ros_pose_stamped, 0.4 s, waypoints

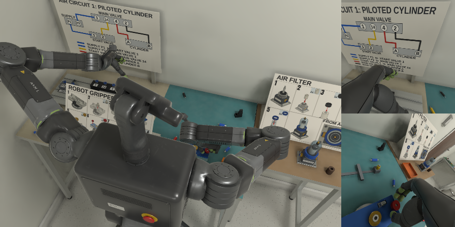R 344 -150 83, 0 0 -100, 61 -79 0, 30, tips 14 24 124, 24 69 125, 6 70 125, -10 41 62, -22 40 57. L 532 303 270, 29 -51 -81, -86 -50 0, 96, tips 15 12 123, 21 -106 124, 4 -106 125, -13 -107 122, -28 -104 102. Base. Camera -355 -198 1159, 61 19 -77, 30 -95 0
right_pose: {position: {x: 0.3439, y: -0.1501, z: 0.0832}, orientation: {x: 0.947, y: 0.322, z: -0.001, w: 0.000}}
right_gripper: {position: 0.0304}
right_thumb: {thumb_x: 0.0142, thumb_y: 0.0243, thumb_z: 0.1241}
right_index: {index_x: 0.0237, index_y: 0.0695, index_z: 0.1254}
right_middle: {middle_x: 0.0061, middle_y: 0.0699, middle_z: 0.1252}
right_ring: {ring_x: -0.0099, ring_y: 0.0409, ring_z: 0.0624}
right_little: {little_x: -0.0218, little_y: 0.0400, little_z: 0.0567}
left_pose: {position: {x: 0.5317, y: 0.3028, z: 0.2704}, orientation: {x: 0.825, y: -0.475, z: 0.267, w: 0.154}}
left_gripper: {position: 0.0960}
left_thumb: {thumb_x: 0.0150, thumb_y: 0.0120, thumb_z: 0.1231}
left_index: {index_x: 0.0211, index_y: -0.1057, index_z: 0.1242}
left_middle: {middle_x: 0.0040, middle_y: -0.1062, middle_z: 0.1253}
left_ring: {ring_x: -0.0125, ring_y: -0.1069, ring_z: 0.1215}
left_little: {little_x: -0.0281, little_y: -0.1044, little_z: 0.1022}
base: {forward: 0.0000, left: 0.0000, turn_left: 0.000}

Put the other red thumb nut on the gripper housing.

right_pose: {position: {x: 0.3437, y: -0.1498, z: 0.0908}, orientation: {x: 0.947, y: 0.322, z: -0.001, w: 0.000}}
right_thumb: {thumb_x: 0.0139, thumb_y: 0.0240, thumb_z: 0.1243}
right_index: {index_x: 0.0237, index_y: 0.0693, index_z: 0.1254}
right_middle: {middle_x: 0.0061, middle_y: 0.0696, middle_z: 0.1253}
right_ring: {ring_x: -0.0099, ring_y: 0.0409, ring_z: 0.0655}
right_little: {little_x: -0.0217, little_y: 0.0398, little_z: 0.0591}
left_pose: {position: {x: 0.5317, y: 0.3026, z: 0.2705}, orientation: {x: 0.825, y: -0.475, z: 0.267, w: 0.155}}
base: {forward: -0.0001, left: -0.0001, turn_left: 0.000}
